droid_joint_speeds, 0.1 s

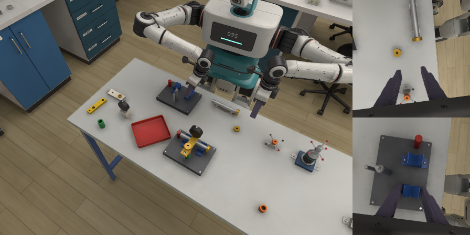R joints 105 22 -106 121 -80 89 12, 317 -116 51, -2 -26 -97, -100 10 0, 49. L joints 110 57 -95 126 -74 93 -27, 351 219 134, 0 0 -100, -100 9 0, 49. Torso joints 334. Base. Camera 1066 189 959, -51 -26 -82, -46 89 0

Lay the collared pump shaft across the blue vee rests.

[0.07, 0.02, 0.07, 0.01, 0.10, 0.06, -0.02, 0.62, 0.00, 0.00, 0.00, 0.00, 0.00, 0.00, 0.00, 0.62, 0.002, 0.000, 0.000, 0.00]
